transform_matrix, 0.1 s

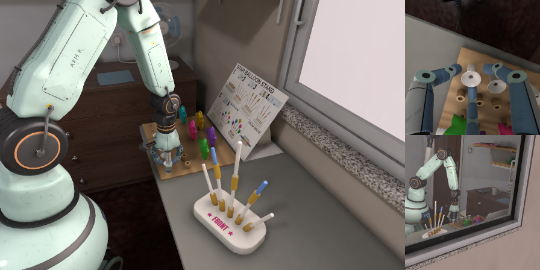R 341 -17 46, 0 1 -100, 65 76 0, 42, tips 0 -29 147, 25 14 147, -25 14 146. Base. Camera -148 -546 652, 66 51 -56, 62 -78 3
matrix: -0.760 0.650 -0.003 0.341 0.650 0.760 0.006 -0.017 0.006 0.002 -1.000 0.046; gripper: 0.042; thumb: 0.000 -0.029 0.147; index: 0.025 0.014 0.147; middle: -0.025 0.014 0.146
base: 0.000 0.000 0.000

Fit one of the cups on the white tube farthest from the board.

matrix: -0.760 0.650 0.000 0.341 0.650 0.760 0.005 -0.018 0.004 0.004 -1.000 0.036; middle: -0.025 0.015 0.147
